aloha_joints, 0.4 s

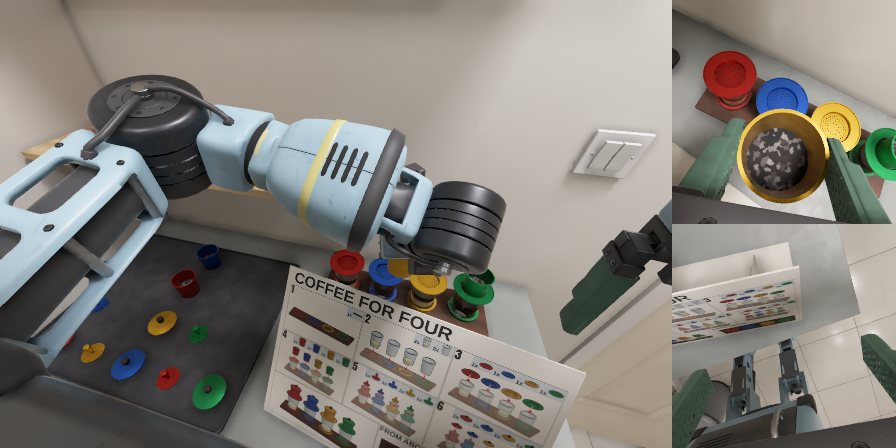R joints 129 50 -77 128 -57 104 -88, 300 -198 414, 0 0 -100, -14 -99 0, 110. L joints 119 7 -101 105 -116 93 112, 487 -5 287, 62 16 -77, 25 -97 0, 57. Torso joints 486. Base. Head 15 40. Camera 136 22 619, 74 20 -64, 26 -97 0
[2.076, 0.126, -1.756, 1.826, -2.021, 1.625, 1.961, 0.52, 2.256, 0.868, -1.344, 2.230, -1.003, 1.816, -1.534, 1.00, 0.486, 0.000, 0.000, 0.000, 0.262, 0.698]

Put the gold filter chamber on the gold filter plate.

[1.926, -0.064, -1.838, 1.462, -2.126, 1.495, 1.883, 0.43, 2.256, 0.869, -1.344, 2.230, -1.003, 1.816, -1.535, 1.00, 0.486, 0.000, 0.000, 0.000, 0.259, 0.698]
